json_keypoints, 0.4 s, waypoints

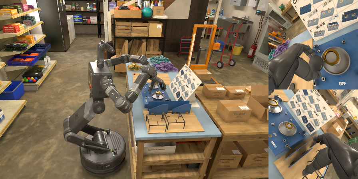R 392 -403 242, 0 0 -100, 99 17 0, 96, tips 15 -12 123, 21 106 124, 4 106 125, -13 107 122, -28 104 102. L 550 15 137, 0 0 -100, -100 -3 0, 54, tips 15 -12 124, 24 -81 125, 6 -80 125, -10 -42 56, -22 -42 51. Base. Camera -227 -1550 962, 31 82 -49, 94 -33 3
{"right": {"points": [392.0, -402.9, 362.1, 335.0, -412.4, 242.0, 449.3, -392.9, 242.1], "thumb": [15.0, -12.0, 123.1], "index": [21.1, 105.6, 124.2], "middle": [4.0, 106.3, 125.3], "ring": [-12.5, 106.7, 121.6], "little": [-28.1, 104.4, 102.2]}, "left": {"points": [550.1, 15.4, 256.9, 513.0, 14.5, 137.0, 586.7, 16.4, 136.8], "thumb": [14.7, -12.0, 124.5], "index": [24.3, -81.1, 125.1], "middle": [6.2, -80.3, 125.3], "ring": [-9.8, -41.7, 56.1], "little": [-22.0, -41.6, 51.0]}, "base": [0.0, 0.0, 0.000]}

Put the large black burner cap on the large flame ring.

{"right": {"points": [392.1, -403.4, 361.5, 335.0, -412.7, 241.5, 449.3, -393.2, 241.6]}, "left": {"points": [552.8, -40.9, 249.7, 523.5, -41.8, 129.7, 582.3, -40.4, 129.7], "thumb": [15.7, -26.4, 122.5], "index": [23.6, -74.4, 124.5], "middle": [6.1, -73.3, 124.1], "ring": [-9.8, -43.7, 55.1], "little": [-21.5, -41.0, 51.6]}}
